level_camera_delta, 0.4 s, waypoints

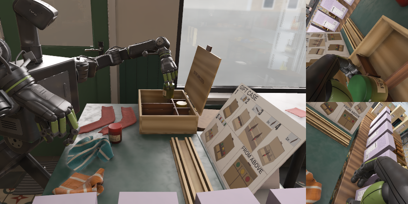R -214 297 469, 0 100 1, 100 0 -4, 28, tips 15 25 124, 24 69 125, 6 69 125, -10 40 66, -22 39 59. L 97 372 1131, 26 97 1, -4 0 100, 49, tips 15 -14 124, 24 -78 125, 6 -77 125, -10 -43 56, -22 -42 51. Base. Camera 1347, 1 38 92, 100 -4 0

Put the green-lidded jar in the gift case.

R500500500500500500499t500500500i500500500m500500500r500500500l500500499 L559514600500495500485t502473495i498513498m500514496r500500500l501501500 B500500500
